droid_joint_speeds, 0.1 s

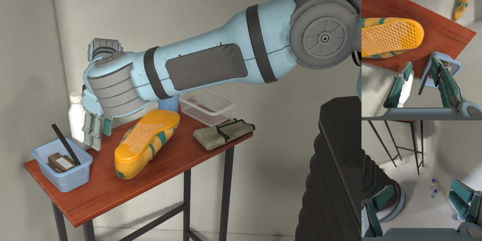R joints 26 31 36 81 -82 72, 420 -306 28, 26 73 -63, 93 -37 -4, 120. L joints -2 69 74 -119 72 -127, 319 612 122, 15 18 -97, -91 41 -6, 46. Torso joints 367. Camera -495 345 660, 86 7 -51, 9 -100 0

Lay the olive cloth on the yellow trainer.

[0.03, 0.00, -0.05, -0.01, 0.00, -0.02, 0.00, 0.90, -0.73, 0.03, -0.56, 0.92, 1.00, 0.55, 0.000]
